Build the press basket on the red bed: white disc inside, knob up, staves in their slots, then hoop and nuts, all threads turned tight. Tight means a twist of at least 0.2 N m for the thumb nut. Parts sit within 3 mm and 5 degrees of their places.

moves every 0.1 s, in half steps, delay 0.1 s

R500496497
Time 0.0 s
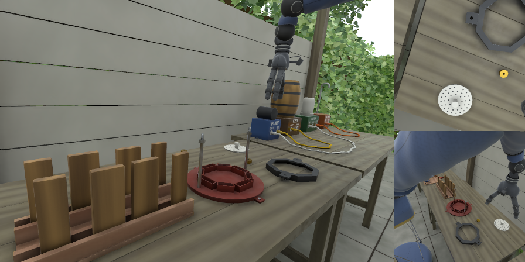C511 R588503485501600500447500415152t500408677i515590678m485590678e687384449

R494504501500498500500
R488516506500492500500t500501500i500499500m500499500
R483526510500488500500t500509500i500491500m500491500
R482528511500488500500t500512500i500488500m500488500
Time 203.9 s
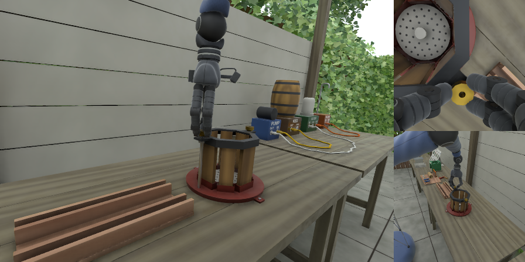C511 R506527391498600496465495407015t500481676i515518677m485519678e612407401

R502498497500594500500
R502498497500590500500
R502498497500592500500
R501498496500590500500
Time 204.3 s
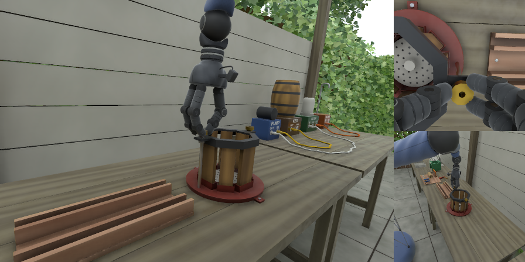C511 R507527391496600498412495452015t500481676i515518677m485519678e615412403

R501498496502590501500
R501498496502590501500
R501498496500590500500
R501500496500590500500t500516494i500487495m500485494
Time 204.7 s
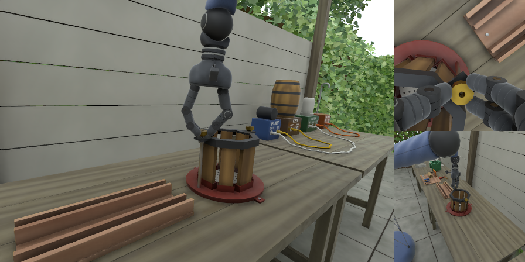C511 R506527390495600502402495520015t500481676i515517677m485519678e614414403

R501500496500590500500t500503499i500498499m500497499
R500498497500584500500t500499500i500501500m500501500
R501498498497556498500t500498500i500502500m500502500e487492498
R503496502492520494500t500497500i500503500m500503500e488478493
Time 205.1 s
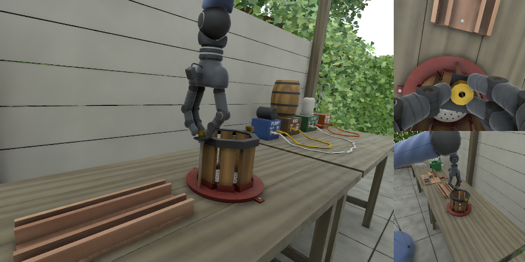C511 R506527390498600504433496574019t500478676i515519678m485520678e610412403

R505494504494472495500t500496500i500506500m500505500e488464486
R504494501497430498500t500495500i500506500
R503494500500410500500i500505500
R500496500500406500500t500499500i500502500
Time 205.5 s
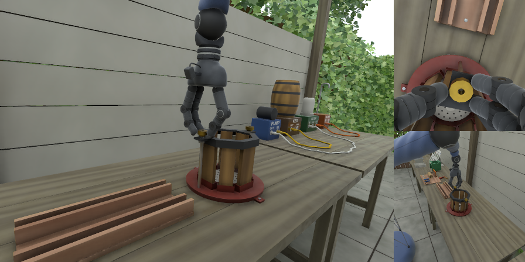C511 R507527391501600500414501551030t500473676i515525678m485525678e609405400

R500498500500408500500
R500496500500408500500i500499500
R498496499500406500500
R498496499500406500500
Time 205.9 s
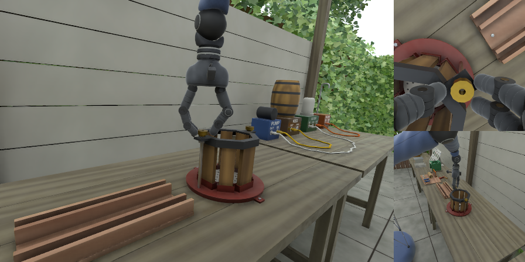C511 R506527391501600500402501482031t500473676i515526678m485526678e607400398

R498496499500406500500
R498496499500408500500
R500498497500412500500e494494498
R497496498500414500500e496500502
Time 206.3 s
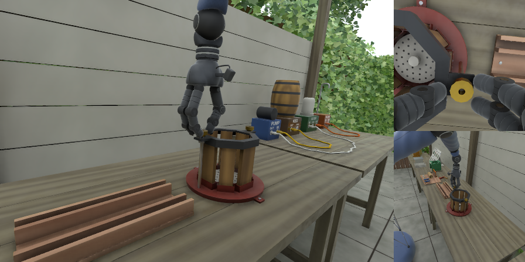C511 R506527391501600500438501422030t500473676i515526678m485526678e605396396

R497496498500410500500
R498496496500406500500
R499496494500406500500
R499496494500408500500
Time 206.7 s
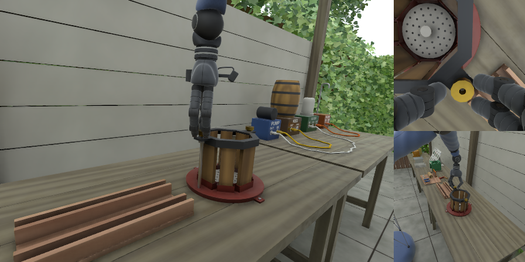C511 R505527391501600500504500400030t500473676i515526678m485526678e603392394

R501498496500408500500
R502498494500406500500
R502496494500406500500
R502496494499406502500
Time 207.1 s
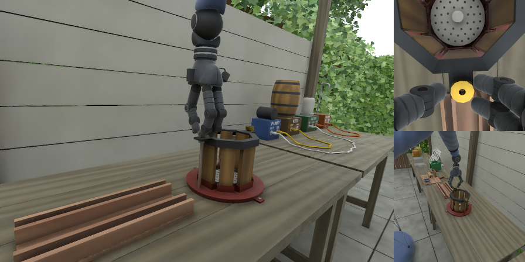C511 R505527391501600500569499428030t500473676i515526678m485526678e600387391

R502496494499408502500
R502496494500406500500
R502498494500406500500
R502498494500406500500e486478485
